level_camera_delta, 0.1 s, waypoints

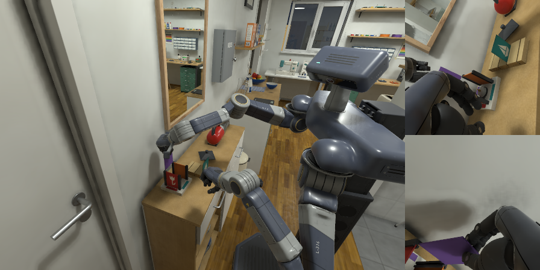R -150 516 732, 9 91 41, -91 -9 40, 0, tips 15 39 124, 24 52 126, 6 54 125, -10 43 57, -22 41 52. L 43 546 541, -36 92 16, 25 26 -93, 16, tips 15 -31 124, 24 -62 125, 6 -62 125, -10 -40 66, -22 -39 59. Base. Camera 712, 2 49 87, 100 -3 0

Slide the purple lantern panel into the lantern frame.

R500510500500500500500t501509497i499495498m500496498r500500500l501499501 L500500501500500500499t500500500i500500500m500500500r500500500l500500500 B500501500
